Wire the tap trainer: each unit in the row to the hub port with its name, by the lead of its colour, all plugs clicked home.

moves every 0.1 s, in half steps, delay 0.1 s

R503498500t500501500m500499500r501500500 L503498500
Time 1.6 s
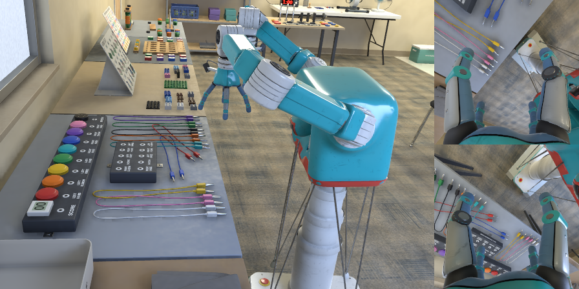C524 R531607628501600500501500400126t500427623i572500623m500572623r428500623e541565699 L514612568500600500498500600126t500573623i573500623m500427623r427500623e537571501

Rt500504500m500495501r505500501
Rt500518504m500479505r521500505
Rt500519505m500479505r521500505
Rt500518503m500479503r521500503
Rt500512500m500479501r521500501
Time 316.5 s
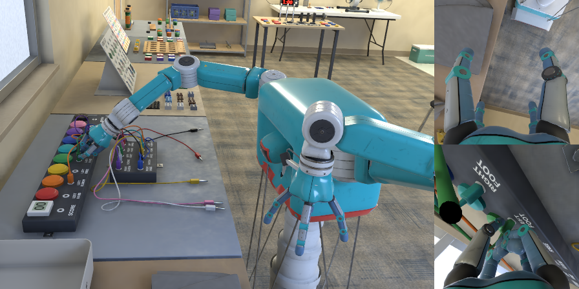C524 R399667582431571489521505402020t500481630i488500596m500516621r518500575e481604640 L552620427500600500530500596126t500573623i573500623m500427623r427500623e622582416

Rt500484499m500499502
Rt500492499m500495502
Rt500499498m500494500
Rt500505498
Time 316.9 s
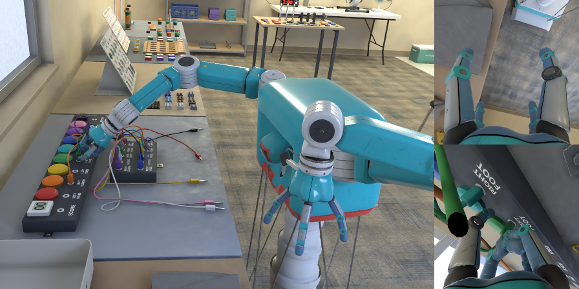C524 R398667582431571489521506402042t500463629i488500596m500519623r518500575e481604640 L552620427500600500530500595126t500573623i573500623m500427623r427500623e622582416

Rt500506498
Rt500507497m500496500
Rt500507497m500495500
Rt500505497m500494499
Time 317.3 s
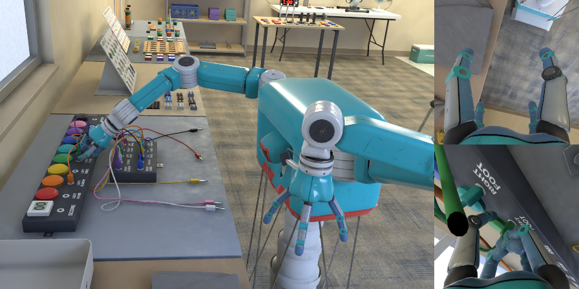C524 R398667582431571489521506402032t500471626i488500596m500517623r518500575e481604640 L552620427500600500530500595126t500573623i573500623m500427623r427500623e622582416

R506492500t500502499m500493498e501490502
R528470499m500493497e508474519
R554440499m500494496e516456534 Le500500500
R564416498500500497500m500498497
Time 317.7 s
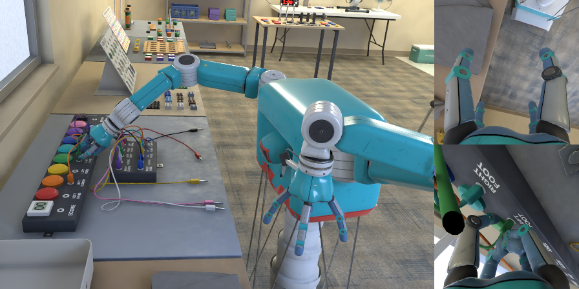C524 R400665582431571489521505402024t500475624i488500596m500513623r518500575e481602641 L552620427500600500530500596126t500573623i573500623m500427623r427500623e622582416

R561404501501498492500t500501499m500503500
R557414515504496480500m500505502
R551422533505496472500t500501499
R551452554506494466500m500503502
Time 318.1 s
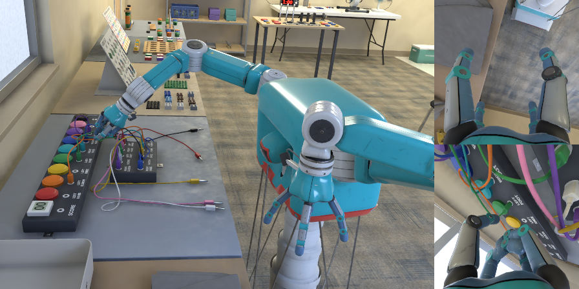C524 R413647584436576490522506403023t500476623i488500596m500512621r518500575e486590649 L552620427500600500530500596126t500573623i573500623m500427623r427500623e622582416

R553482568507494462500
R551502575509494461500
R548510578507494462500
R549512579507494462500
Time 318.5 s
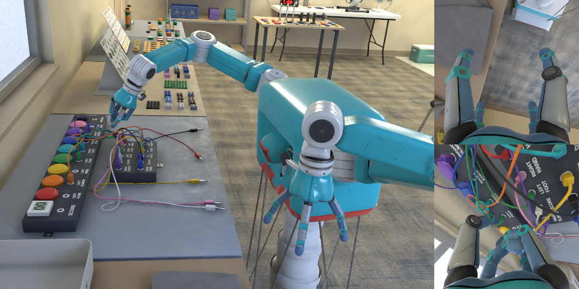C524 R424642597458590492528505404025t500476623i488500596m500515623r518500575e493584657 L552620427500600500530500595126t500573623i573500623m500427623r427500623e622582416

R549512579509494461500e523498527
R548512578510494463500e520494520
R546512576510494463500
R548512578510494463500
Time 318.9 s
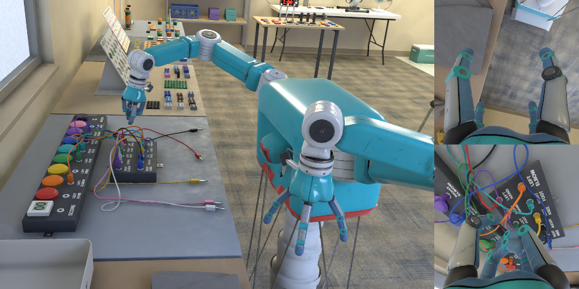C524 R435645615485599498533503406025t500476623i488500596m500515623r518500575e498584664 L552620427500600500530500595126t500573623i573500623m500427623r427500623e622582416

R549514579510496463500
R548514578511496464500
R549516576513494463500
R549514576514494464500
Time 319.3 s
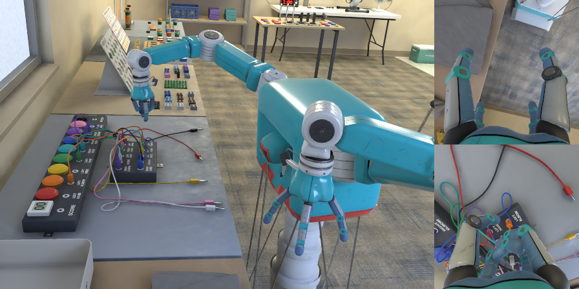C524 R445648632512599506537501407025t500476623i488500596m500515623r518500575e500586667 L552620427500600500530500596126t500573623i573500623m500427623r427500623e622582416

R549514576514496464500
R549514576514496464500
R548516578514494464500
R548518578514494464500e500510503
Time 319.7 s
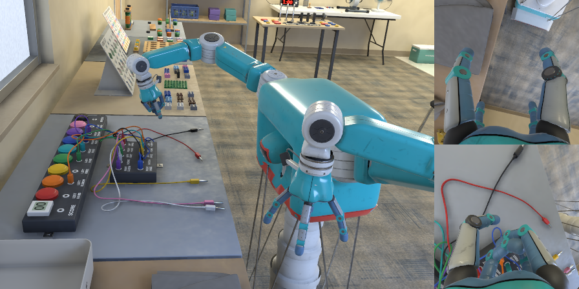C524 R456651649537592517541500409025t500476623i488500596m500515623r518500575e501588669 L552620427500600500530500596126t500573623i573500623m500427623r427500623e622582416

R549520576516496466500
R551530575515496469500
R551548572514496473500
R542560553509498482500
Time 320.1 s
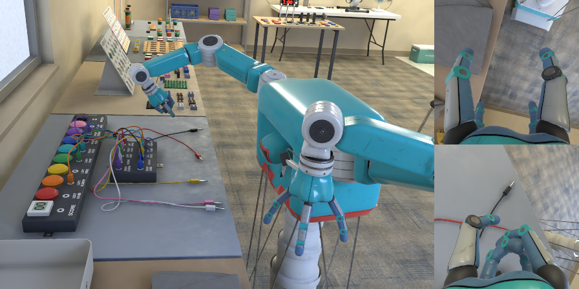C524 R466656666557577528544500410025t500476623i488500596m500515623r518500575e502591671 L552620427500600500530500596126t500573623i573500623m500427623r427500623e622582416

R530562532504498492500
R516542515
R507518505
R503504500
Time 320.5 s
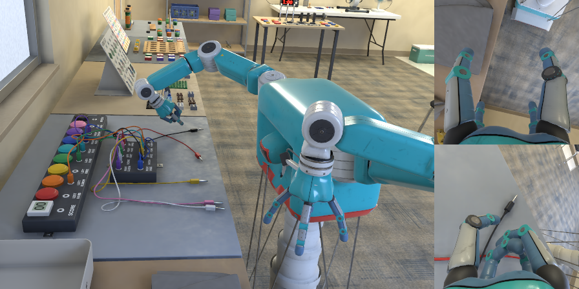C524 R473668674563571532545500411025t500476623i488500596m500515623r518500575e502597672 L552620427500600500530500596126t500573623i573500623m500427623r427500623e622582416

hold
hold
hold
R525506511
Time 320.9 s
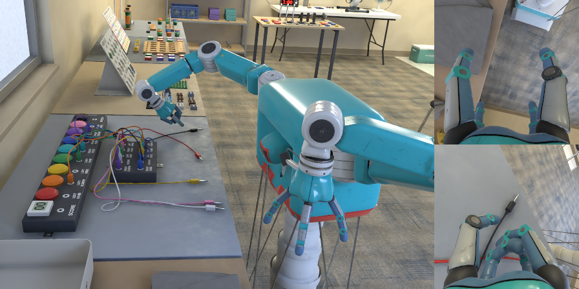C524 R473669674563571532545500411025t500476623i488500596m500515623r518500575e502597672 L552620427500600500530500596126t500573623i573500623m500427623r427500623e622582416

R551516523
R563520528502500499500
R558520525
R536518514e518494511
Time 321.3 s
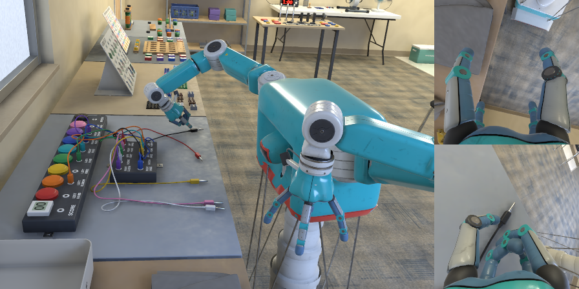C524 R483673679563570532545500411025t500476623i488500596m500515623r518500575e508596677 L552620427500600500530500595126t500573623i573500623m500427623r427500623e622582416

R512516505
R500514500
R500514500
R500510500
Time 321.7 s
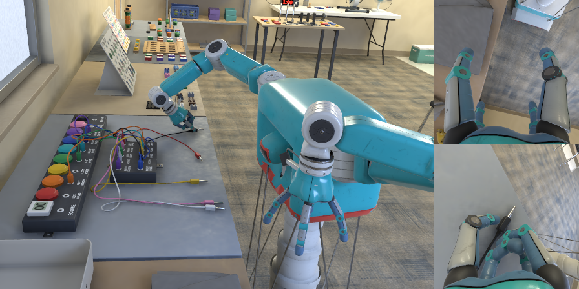C524 R486676680563570532545500411025t500476623i488500596m500515623r518500575e509596678 L552620427500600500530500595126t500573623i573500623m500427623r427500623e622582416

R500506500
R500502500
hold
hold
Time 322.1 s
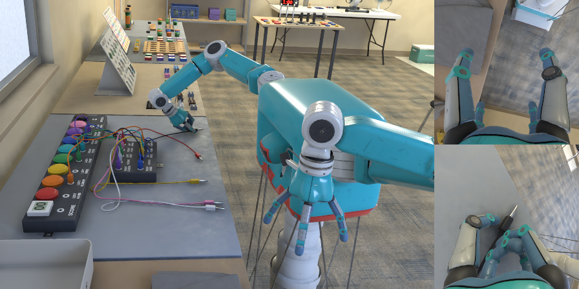C524 R486678680563570532545500411025t500476623i488500596m500515623r518500575e509597678 L552620427500600500530500596126t500573623i573500623m500427623r427500623e622582416

Rt500508500m500491499
Rt500515501m500484492
Rt500515500m500483491
Rt500516497m500485490
Rt500523491m500483488
